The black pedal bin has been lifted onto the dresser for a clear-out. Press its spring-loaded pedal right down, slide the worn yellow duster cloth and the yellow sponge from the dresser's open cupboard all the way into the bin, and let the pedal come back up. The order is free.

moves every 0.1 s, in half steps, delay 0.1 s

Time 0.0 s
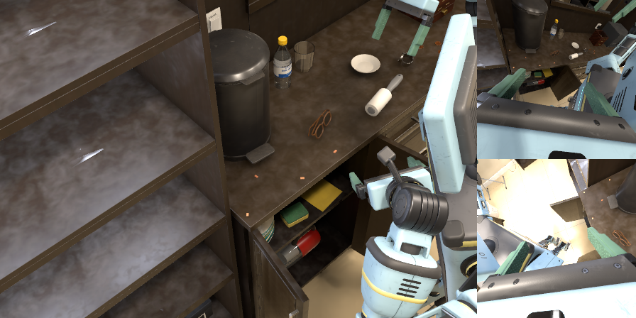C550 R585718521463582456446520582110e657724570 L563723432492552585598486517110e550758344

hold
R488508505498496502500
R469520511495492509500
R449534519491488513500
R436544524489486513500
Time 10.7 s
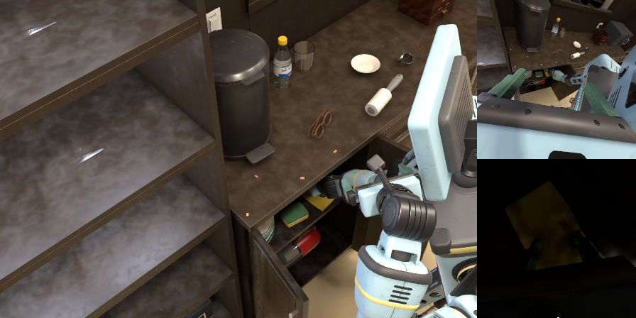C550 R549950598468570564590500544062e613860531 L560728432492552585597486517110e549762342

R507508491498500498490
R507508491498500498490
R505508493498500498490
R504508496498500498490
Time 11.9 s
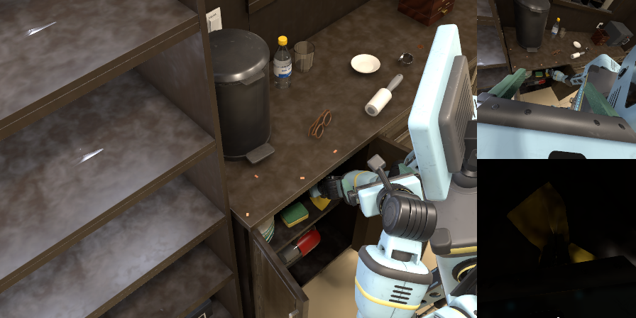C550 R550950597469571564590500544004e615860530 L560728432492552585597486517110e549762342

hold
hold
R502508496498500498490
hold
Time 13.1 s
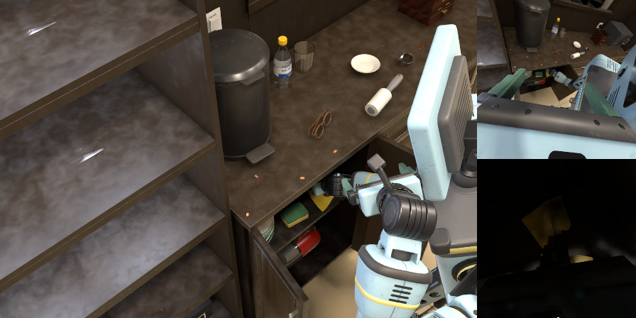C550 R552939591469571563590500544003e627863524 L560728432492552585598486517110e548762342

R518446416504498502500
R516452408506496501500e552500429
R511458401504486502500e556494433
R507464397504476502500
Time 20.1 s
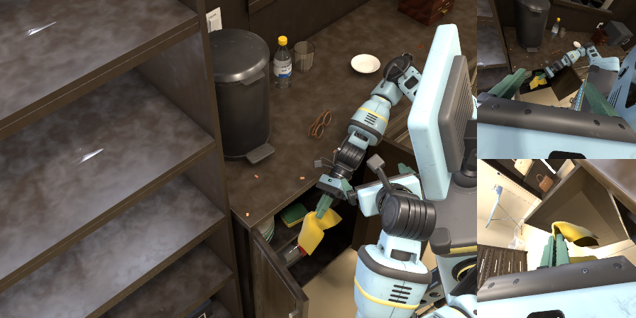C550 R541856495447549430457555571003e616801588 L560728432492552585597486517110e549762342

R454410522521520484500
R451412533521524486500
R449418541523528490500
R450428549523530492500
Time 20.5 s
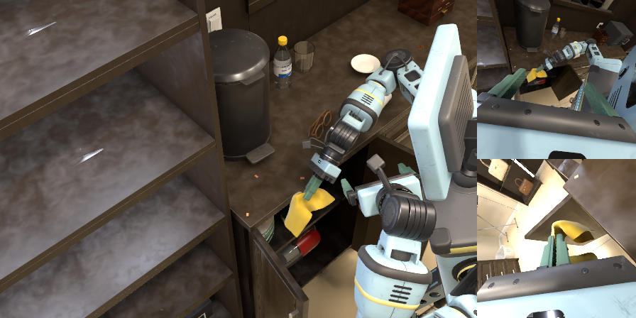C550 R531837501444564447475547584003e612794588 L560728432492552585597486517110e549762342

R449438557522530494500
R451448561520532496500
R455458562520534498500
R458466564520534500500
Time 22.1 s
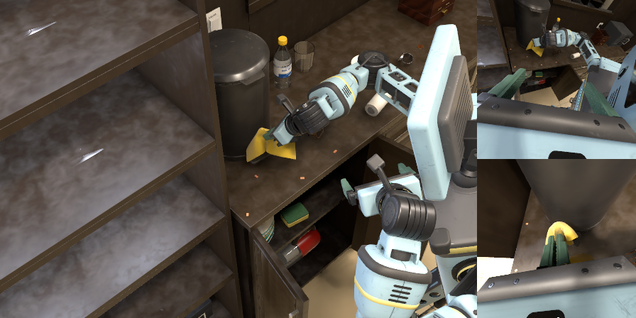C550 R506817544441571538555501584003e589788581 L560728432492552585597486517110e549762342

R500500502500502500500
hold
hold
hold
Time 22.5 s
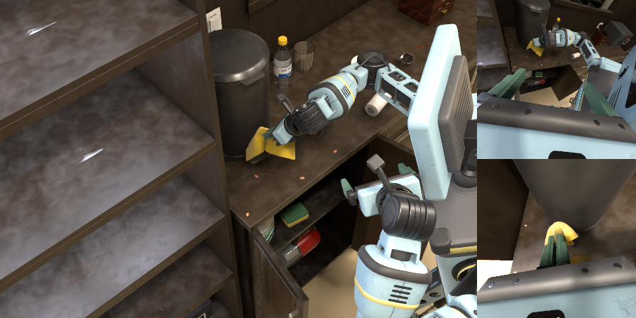C550 R506817545441571539556500583003e589787580 L560728432492552585597486517110e549762342

hold
hold
hold
hold
hold
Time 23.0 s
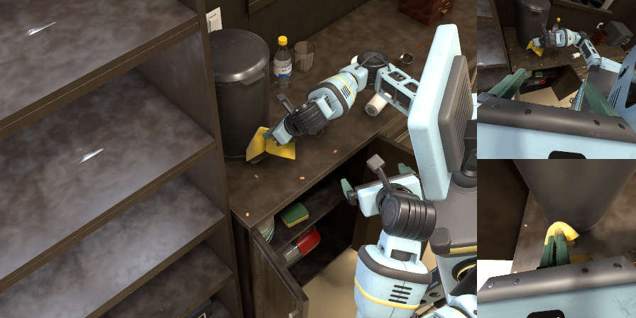C550 R506817545441571539556500583003e589787580 L560728432492552585597486517110e549762342

hold
hold
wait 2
R500504502
R497520508500502500500
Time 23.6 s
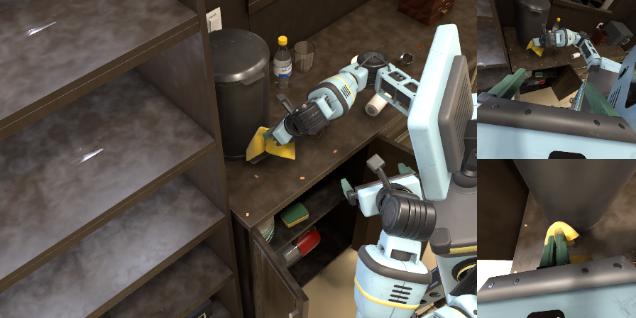C550 R506817545441571539556500583003e589787580 L560728432492552585597486517110e549762342

R491538517
R488554523500502500500
R486562525500502500500
R486566523
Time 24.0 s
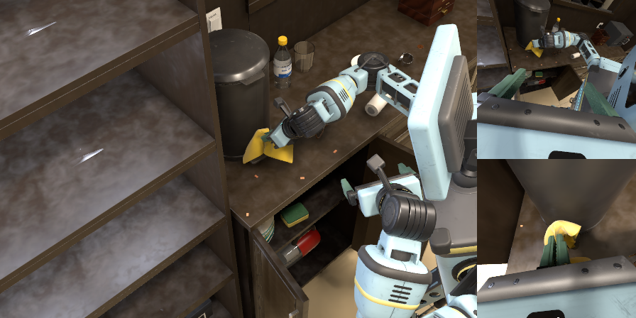C550 R504824548442571540557500582003e590790581 L560728432492552585597486517110e549762342

R490564519502502500500
R495558511
R498550504
R500542502
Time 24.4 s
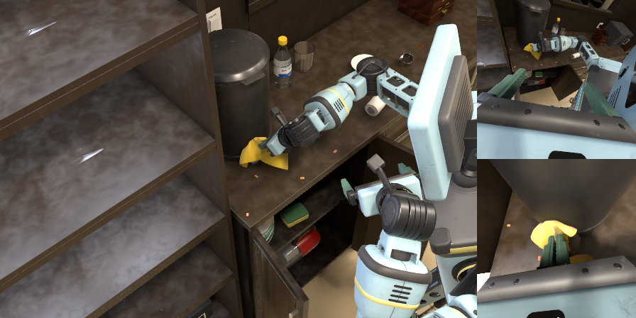C550 R502838552443571541558499582003e591795580 L560728432492552585597486517110e549762342

R500538500
R500536500
R502546500
R502558500
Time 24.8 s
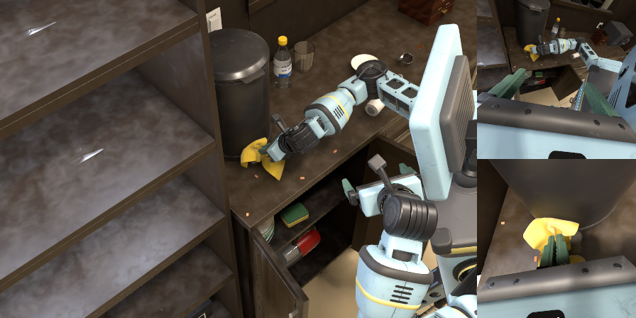C550 R501843552441569542558500581003e591797580 L560728432492552585598486517110e549762342

R502562500495500494500
R502552500
hold
hold
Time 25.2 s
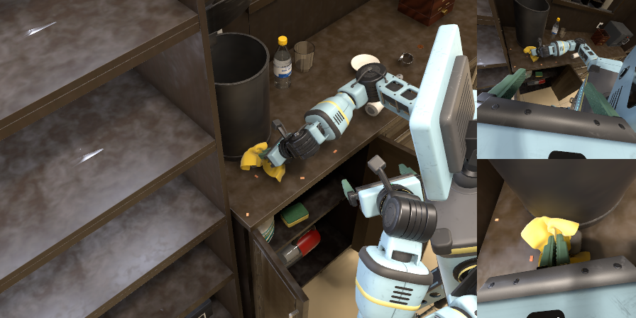C550 R501850552441569542558500581003e591800579 L560729432492552585597486517110e549762342

hold
hold
hold
R507382483511498513500e499458510
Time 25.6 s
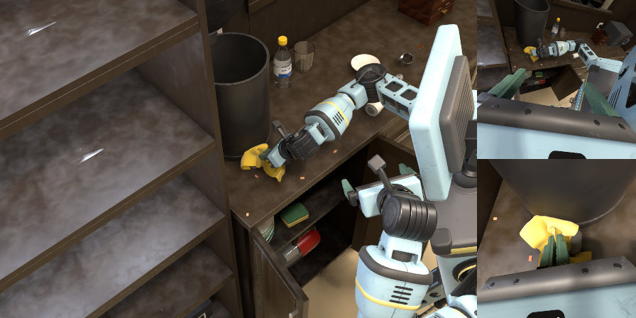C550 R501850552441569542558500581003e591800579 L560728432492552585597486517110e549762342

R515244467523496534500e497422514
R513156461528490548500e495402511
R511156463531482549500e494402505
R481182516530488547500e500410500
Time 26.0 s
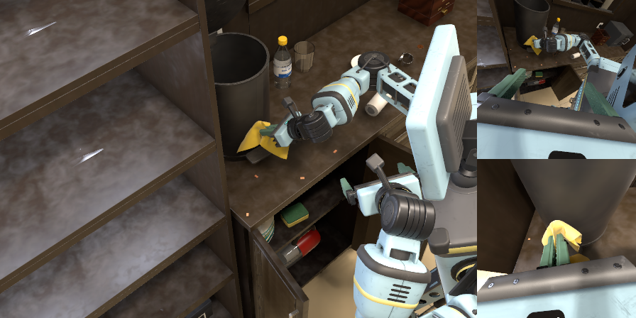C550 R504806546427549547554501584003e591787582 L560728432492552585598486517110e548762342

R447230579526498540500e504430498
R428330613516506527500
R428440613507506509500
R449468579502504504500
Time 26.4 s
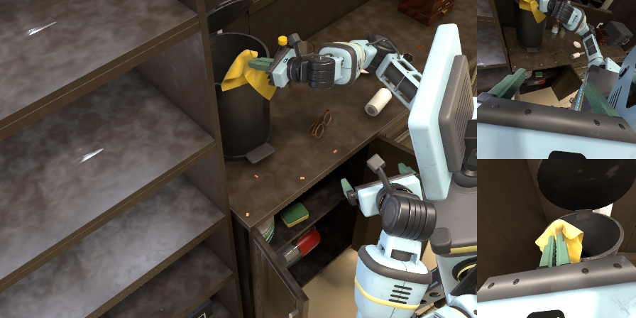C550 R495751559416519550551500586003e590772581 L560728432492552585597486517110e549762342

R476442540500502502500
R486420519500500500500
R484416524500500498500
R475428536498500496500
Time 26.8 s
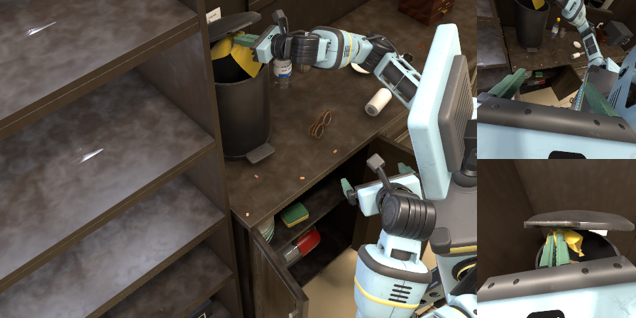C550 R487740570417518552553500585003e588769579 L560728432492552585598486517110e549762342

R466448547495500494500
R466496547493500487500
R475548538488500479500
R486578523486502475500
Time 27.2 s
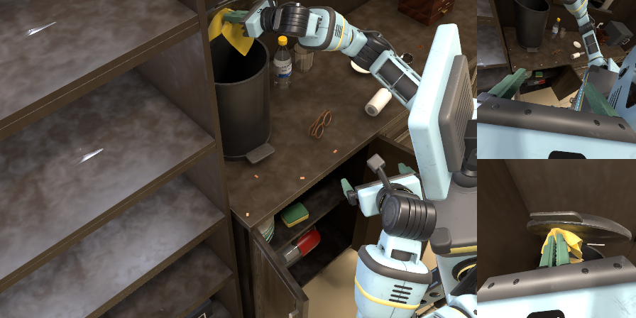C550 R481730579418526551553500585003e583763575 L560728432492552585597486517110e549762342

R499584508484502475500
R506578497486500477500e500508504
R507568493488500479500e502506504
R507556493488500481500
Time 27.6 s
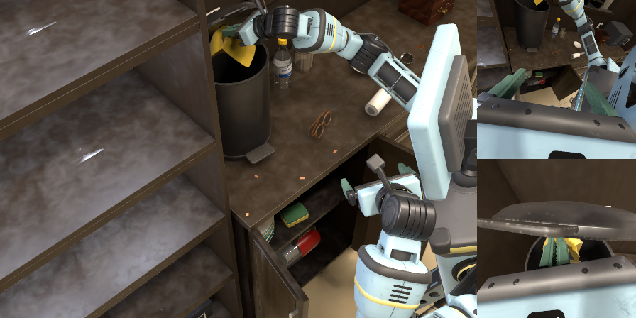C550 R480747582424545547553500585003e582766575 L559728432492552585597486517110e549762342

R505544493491500485500
R502526496495500490500
R500510498498500496500
hold
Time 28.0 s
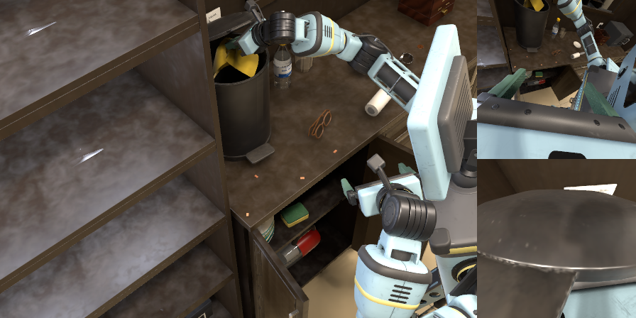C550 R481756581430556544553500585003e582767575 L560728432492552585597486517110e548762342

R500500500
hold
hold
R500500500500500500540
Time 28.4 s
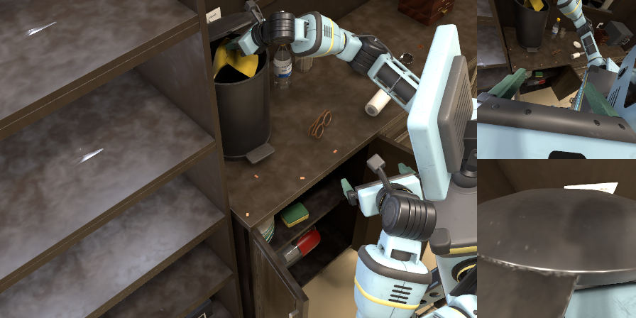C550 R481757580430556544553500585003e582767575 L560728432492552585597486517110e548762342

R500500500500500500540
R500500500500500498540
R500500500500500498540
R500500500500500500540
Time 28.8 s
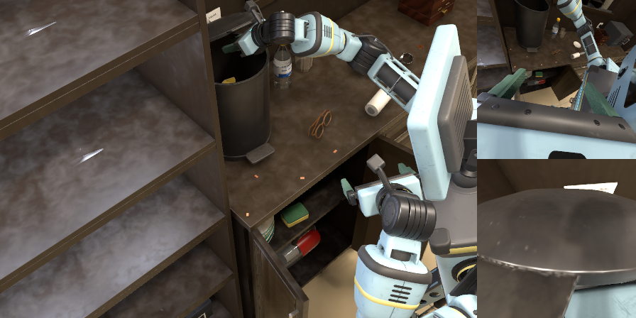C550 R481757580430556544553500585041e582767575 L560728432492552585597486517110e548762342

R500500500500500500533
hold
hold
hold
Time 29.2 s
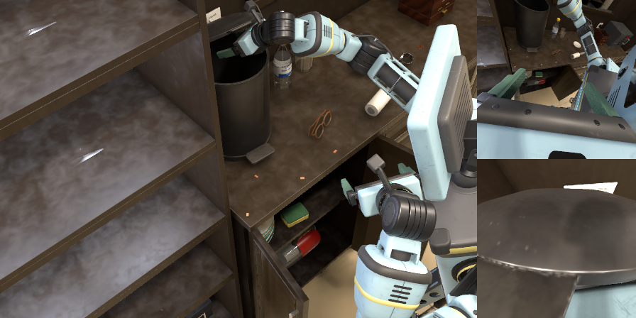C550 R481757580430556544553500585088e582767575 L560728432492552585597486517110e548762342

hold
R512500481505498506500
R526500459507498511500
R539502444509498515500
R546506434509498515500
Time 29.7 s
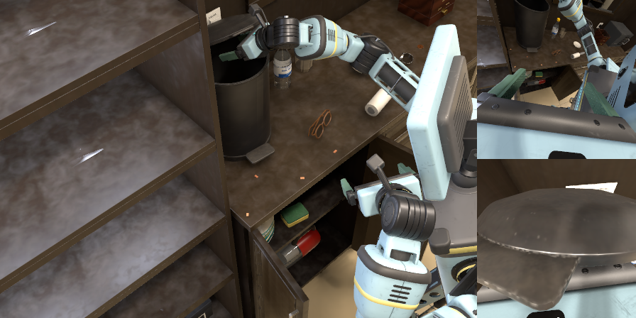C550 R484757576427552545553500585088e584769577 L559728432492552585597486517110e548762342

R553514423509496515500
R557520415507494511500
R556528413503490508500
R554536413500488504500
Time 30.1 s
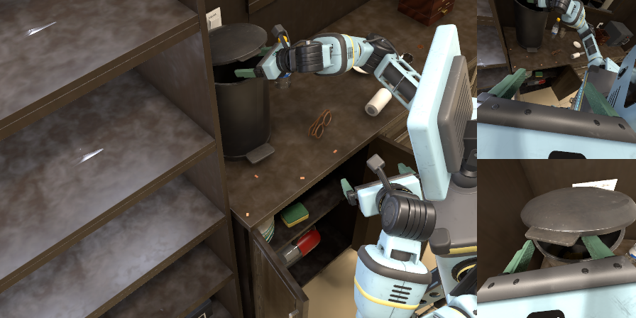C550 R495759560421540546550500586088e589772581 L559728432492552585597486517110e548762342

R549552415498484496500e506506503
R542564414495480492500
R530574415491478487500
R521584418486474481500
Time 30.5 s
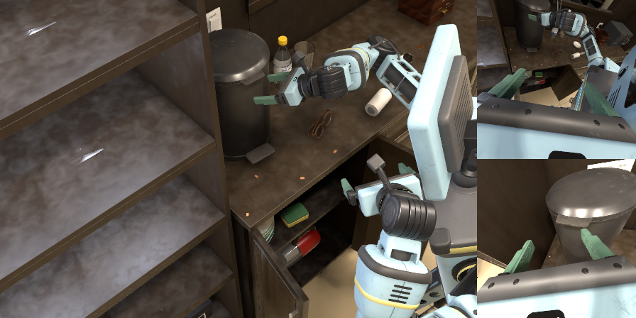C550 R505769541416540536540501592088e591774582 L560728432492552585598486517110e549762342

R517588420486472481500
R517590422486470481500
R519590424486470481500
R519590426486470483500
